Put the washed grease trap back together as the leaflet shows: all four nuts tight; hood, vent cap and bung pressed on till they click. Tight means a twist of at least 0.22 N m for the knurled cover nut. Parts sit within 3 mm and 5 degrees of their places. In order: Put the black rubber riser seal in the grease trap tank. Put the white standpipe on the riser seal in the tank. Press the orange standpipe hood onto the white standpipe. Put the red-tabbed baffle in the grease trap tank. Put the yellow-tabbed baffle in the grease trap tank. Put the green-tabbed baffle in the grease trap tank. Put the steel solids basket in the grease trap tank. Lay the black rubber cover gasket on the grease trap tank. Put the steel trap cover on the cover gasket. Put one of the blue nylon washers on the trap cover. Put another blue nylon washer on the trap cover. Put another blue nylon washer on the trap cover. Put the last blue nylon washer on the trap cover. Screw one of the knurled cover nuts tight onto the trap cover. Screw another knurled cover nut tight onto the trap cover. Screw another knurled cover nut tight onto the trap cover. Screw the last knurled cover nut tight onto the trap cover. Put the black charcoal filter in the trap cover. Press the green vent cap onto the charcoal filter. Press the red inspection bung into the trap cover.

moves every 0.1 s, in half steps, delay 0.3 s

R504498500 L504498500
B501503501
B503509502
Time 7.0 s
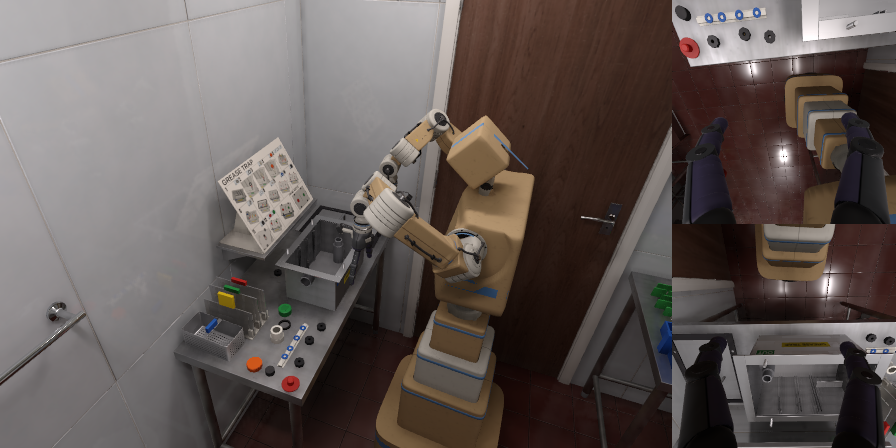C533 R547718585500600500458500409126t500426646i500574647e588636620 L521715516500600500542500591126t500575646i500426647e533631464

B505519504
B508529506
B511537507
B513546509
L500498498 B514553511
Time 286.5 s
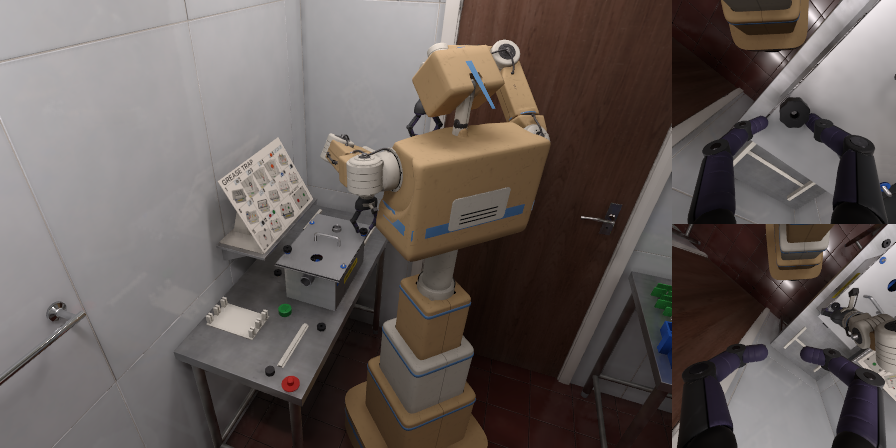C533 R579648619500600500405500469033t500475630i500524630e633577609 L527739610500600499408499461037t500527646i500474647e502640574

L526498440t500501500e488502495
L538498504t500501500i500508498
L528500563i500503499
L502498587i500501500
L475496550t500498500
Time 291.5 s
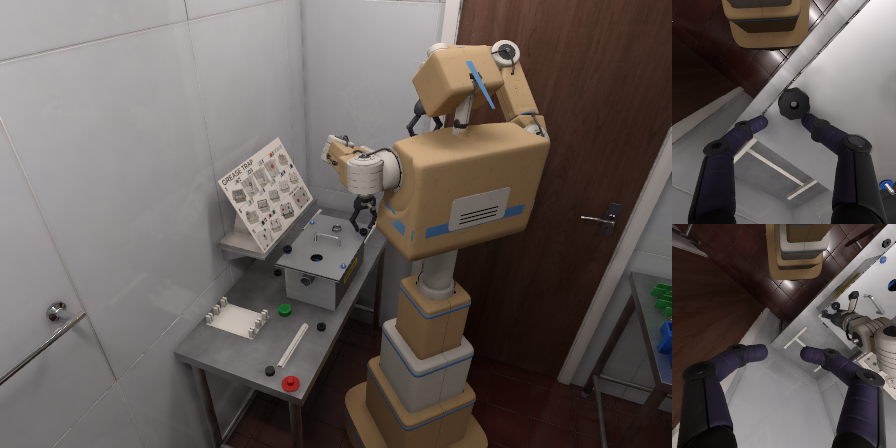C533 R579648619500600500405500469033t500475630i500524630e633577609 L525740608500600500408500460036t500527646i500474647e499641573

L538498502t500501500i500509498
L528498563i500503499
L504498589
L475498552
L463496491t500493499
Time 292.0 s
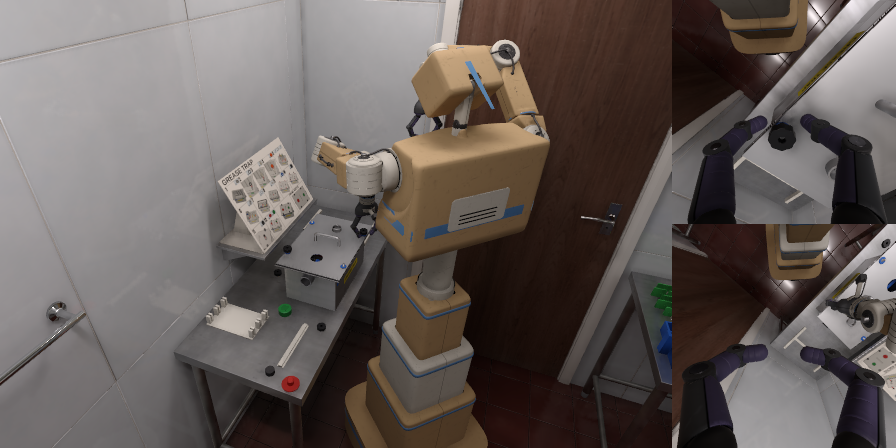C533 R579648618500600500405500469033t500475630i500524630e633577609 L530740603500600500408500460038t500528646i500474646e498641572

L472498431
L499496407t500499500e442496479
L526498438
L538498502i500509499
L528500563i500503500
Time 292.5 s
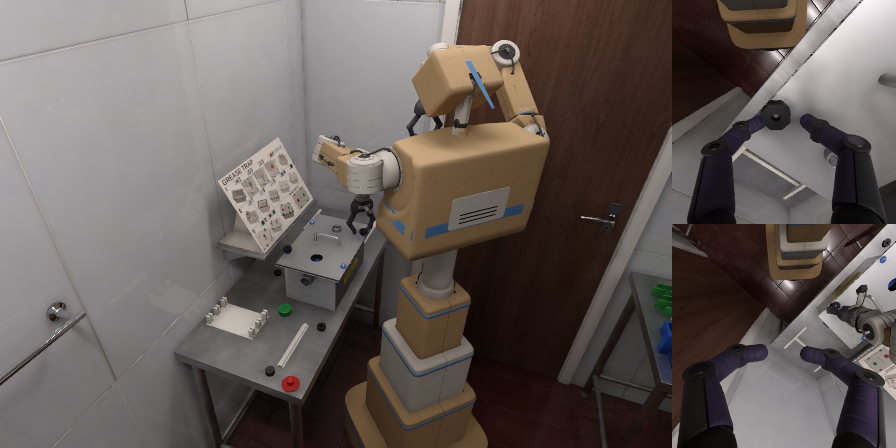C533 R579648619500600500405500469033t500475630i500524630e633577609 L526740600500600501408500460043t500526646i500466647e492641570

L506498585
L489496537
L486496473t500493499i500499500
L490496455t500495499
hold
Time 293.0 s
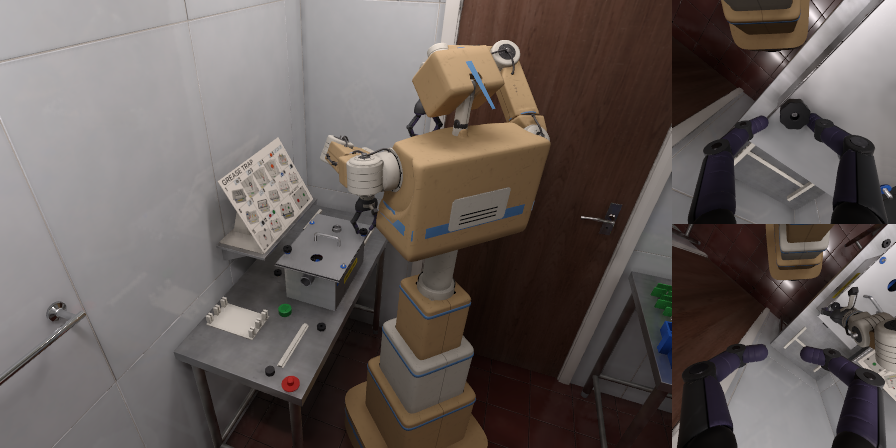C533 R579648619500600500405500469033t500475630i500524630e633577609 L529740610500600500408500460039t500530647i500474647e501641573

L499496494t500499500
Lt500501500
Lt500495500i500505500
hold
L500498498i500505500
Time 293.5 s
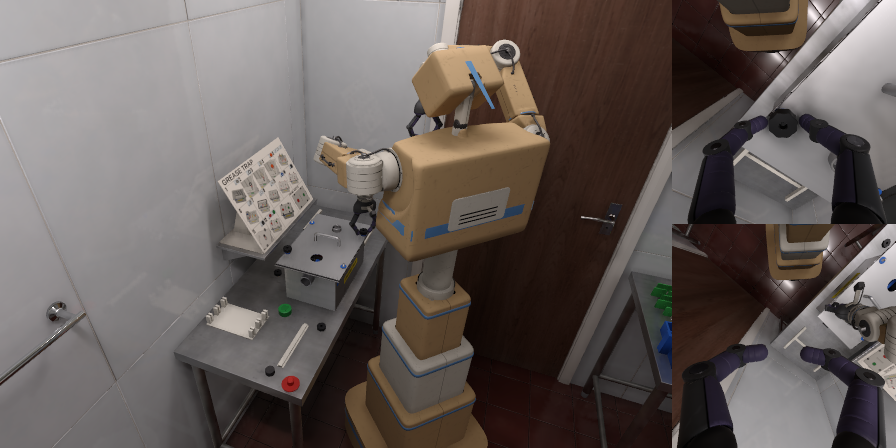C533 R579648619500600500405500469033t500475630i500524630e633577609 L528740604500600500408500461036t500526646i500473647e496641572

L500498498500502500500t500496499i500507498
L500498498500504500500t500484494i500525490
L500498498500516500500t500473488i500539480
L500498498500528500500t500470485i500542476
L500496498500536500500t500470485i500542476
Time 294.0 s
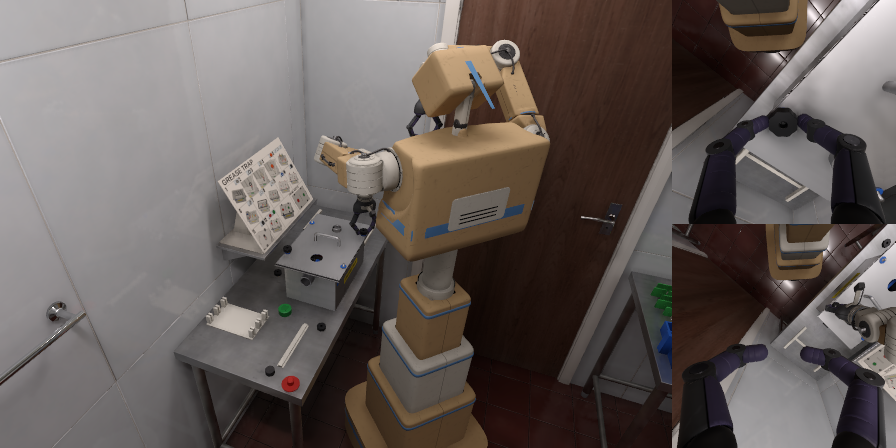C533 R579648619500600500405500469033t500475630i500524630e633577609 L528740604500600500408500462028t500522646i500477646e496641572

L500496498500538500500
L500496498500538500500e508488505
L500496496500538500500
L502496496500530500500
L500496498502520500500
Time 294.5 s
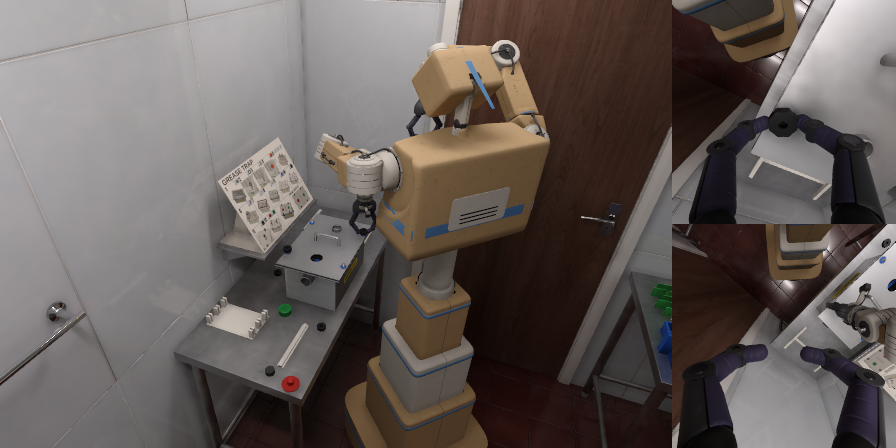C533 R579648619500600500405500469033t500475630i500524630e633577609 L527740605500600500400500490026t500520645i500478646e497639572

L500496498502516500500
L500496496500514500500
L502496496500514500500
L502496498500514500500
L500496496500514500500
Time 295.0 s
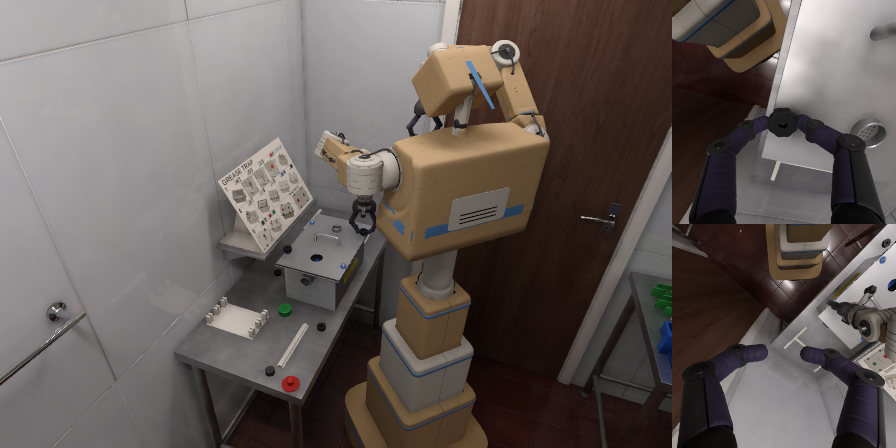C533 R579648619500600500405500469033t500475630i500524630e633577609 L528740605500600500400500509026t500520645i500478646e497638573

L500496496500514500500
L500496496500514500500
L502496496500514500500
L502496496500514500500
L500496496500516500500
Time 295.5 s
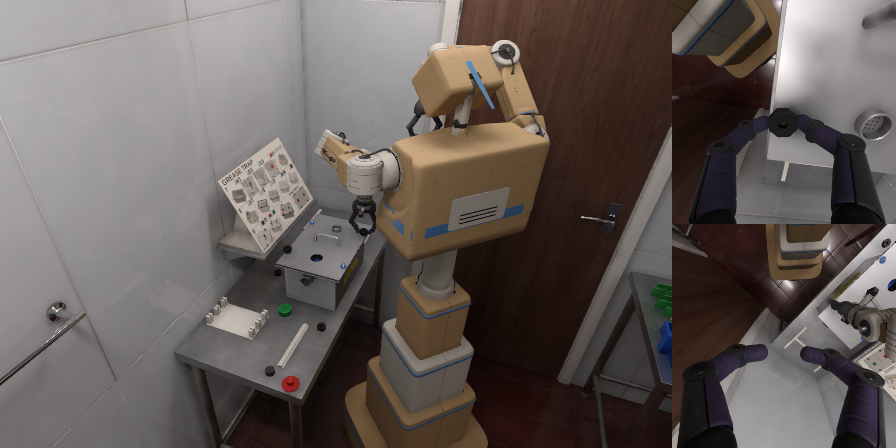C533 R579648619500600500405500469033t500475630i500524630e633577609 L528740605500600500402500520026t500521645i500478646e497637573

L500496496500516500500
L500496496500500500500
hold
hold
hold
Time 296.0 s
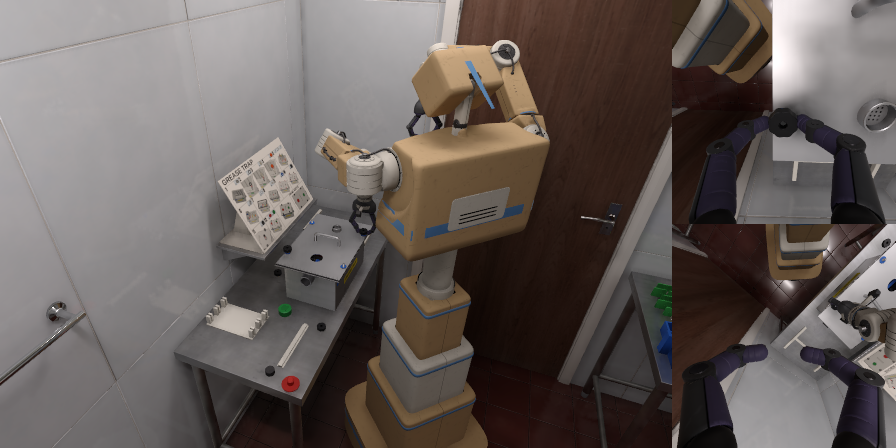C533 R579648619500600500405500469033t500475630i500524630e633577609 L528740605500600500404500527026t500521645i500478646e498637573

hold
Lt500473487i500539479
Lt500487495i500519493
Lt500501500i500500501
Lt500503500i500498500
Lt500504500i500496500
L500498498t500508500i500492500
Lt500508500i500492500
Lt500506500i500495500
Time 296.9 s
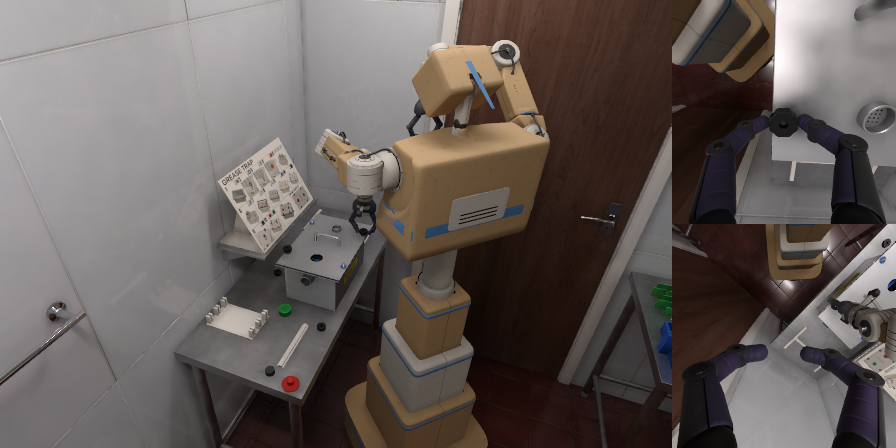C533 R579648619500600500405500469033t500475630i500524630e633577609 L528740604501600500404500527032t500524646i500475647e498637573

Lt500502500
hold
L500494498
L500476496
L499450494
L489442467500496500500
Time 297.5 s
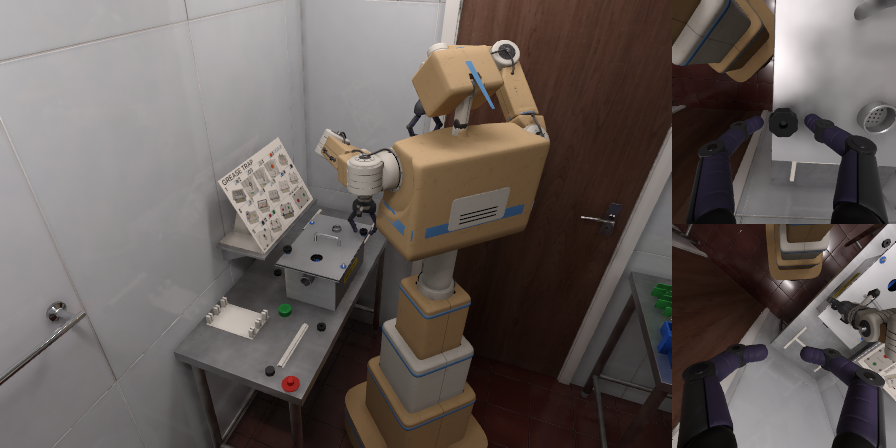C533 R579648619500600500405500469033t500475630i500524630e633577609 L528740605500600500404500527046t500532646i500469647e498637573

L476452432500494500500
L465472404500494500500
L460490394498494500500
L454500393498494500500e432496458
L449504397498494500500e436496454
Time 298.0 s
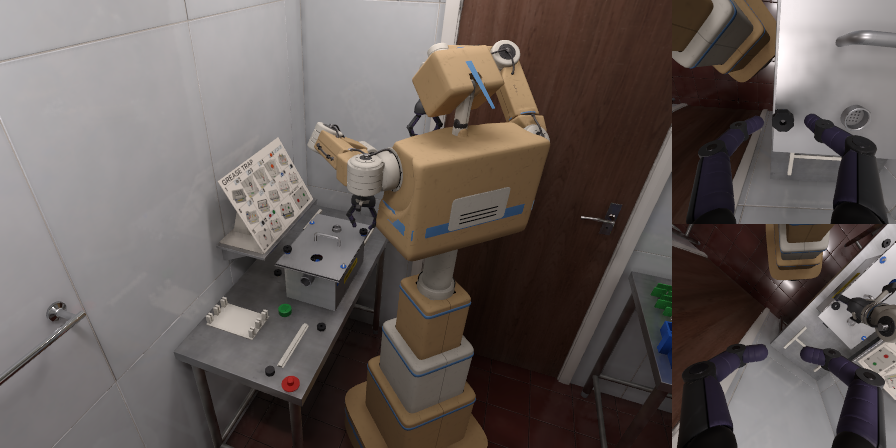C533 R579648619500600500405500469033t500475630i500524630e633577609 L524729596500600501403500524046t500532646i500469647e485629568

L443506396
L441508400498496500500
L439508404
L432506405498498500500e427522401
L432508407498498502500e428530387
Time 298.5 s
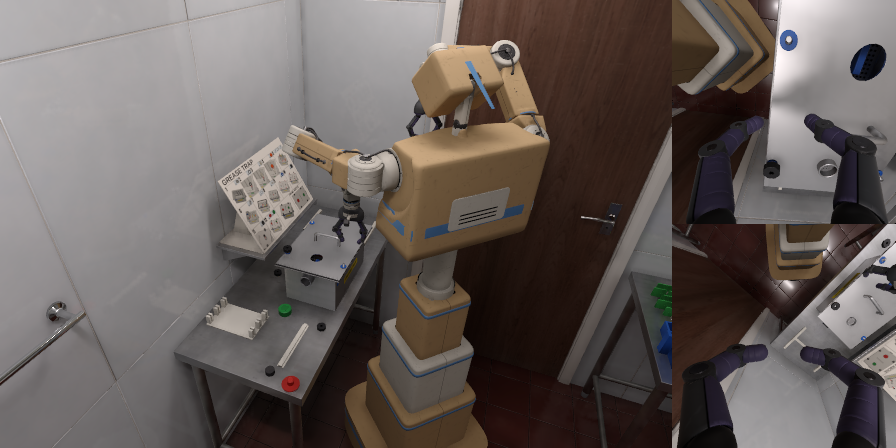C533 R579648619500600500405500469033t500475630i500524630e633577609 L511730569501600501402500520046t500531646i500469647e467629554

L434514410498496502500e437532374
L440524410e450532365
L444536410500496500500e467528358
L457554418e485530380
L475572427500496502500
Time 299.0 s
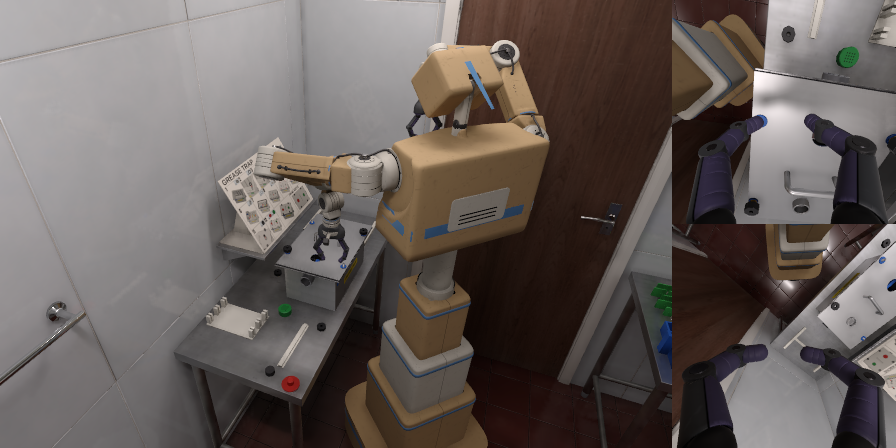C533 R579648619500600500405500469033t500475630i500524630e633577609 L493734545501600500401501517046t500531646i500469647e450636523

L491588441500496502500
L506596456502496502500e512554477
L515598467
L517600473502498500500
L514582483
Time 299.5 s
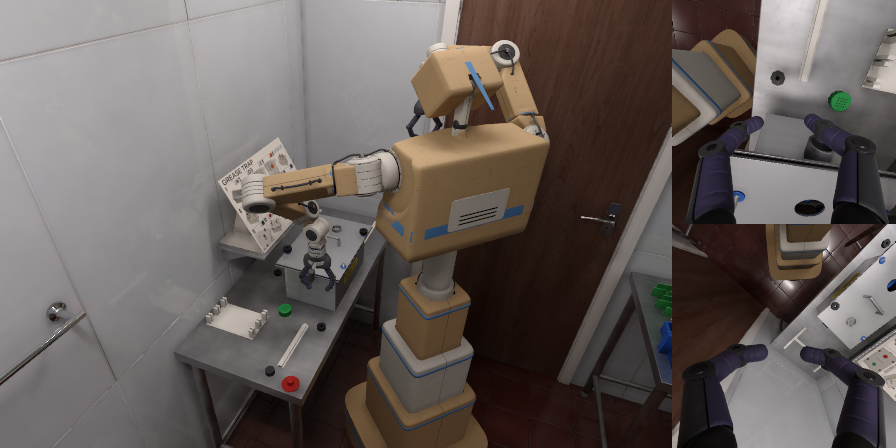C533 R579648619500600500405500469033t500475630i500524630e633577609 L485752526500600499401500514046t500531646i500469647e450647504

L511558491502498500500
L508530497
L504508500
hold
hold
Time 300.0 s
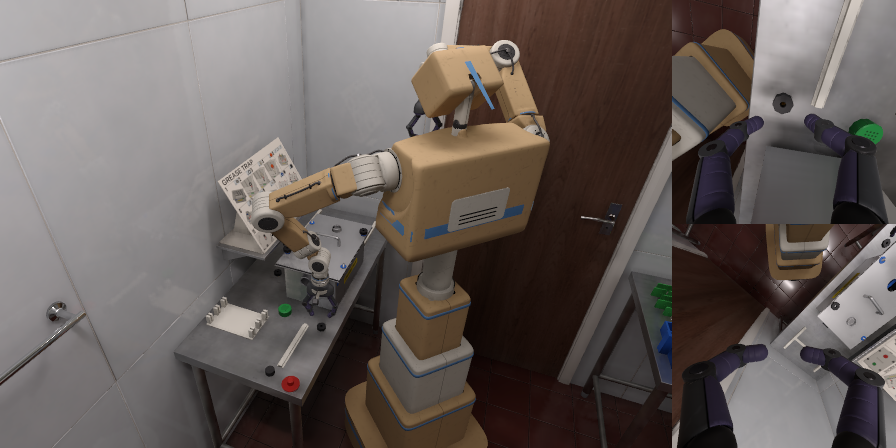C533 R579648619500600500405500469033t500475630i500524630e633577609 L488774521500600500401500512046t500531646i500469647e454660507

hold
L504498498
L502504498
L502522498
L502536496
L502542498500500498500
L502538498
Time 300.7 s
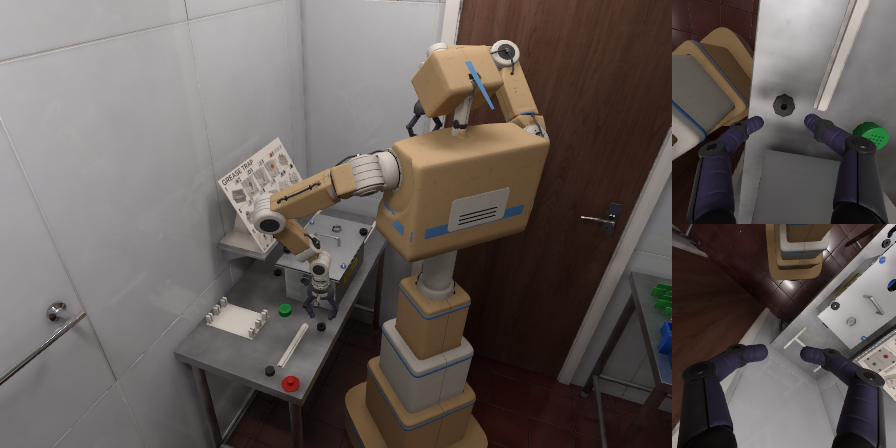C533 R579648619500600500405500469033t500475630i500524630e633577609 L488776521500600500401500512046t500531646i500469647e455661507

L502532498
L502522498
L502510500
hold
hold
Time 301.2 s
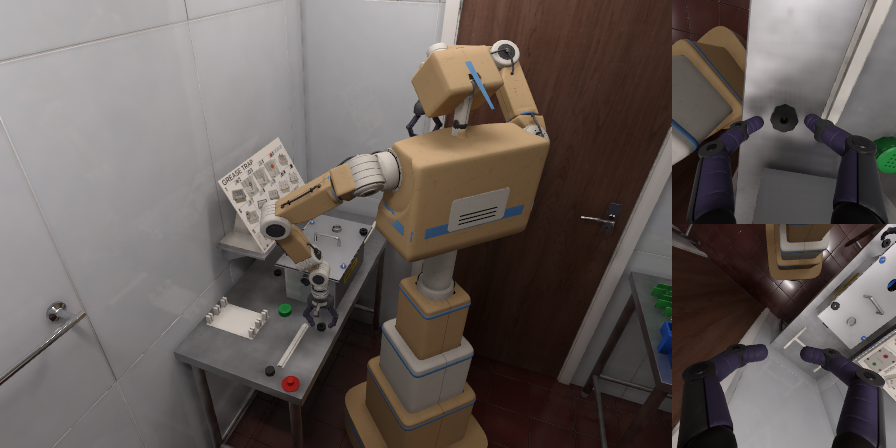C533 R579648619500600500405500469033t500475630i500524630e633577609 L488786521501600500401501512046t500531646i500469647e459668510

hold
hold
L502496498
hold
L502496500
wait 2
Lt500498500i500502500
Lt500496500i500505500
hold
Lt500496500i500505500
Lt500496500i500505500
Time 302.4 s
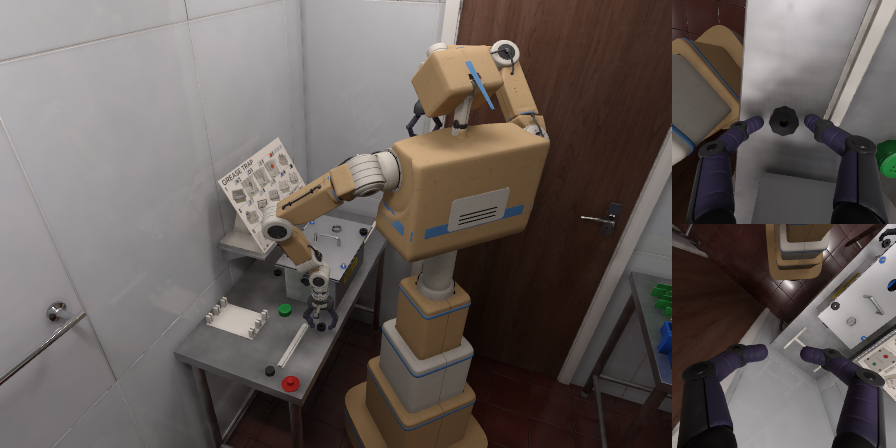C533 R579648619500600500405500469033t500475630i500524630e633577609 L488787521500600500401500512045t500531646i500469647e459668510

Lt500496500i500505500
Lt500496500i500505500
Lt500496500i500505500
Lt500498500i500505499
Lt500493498i500512496
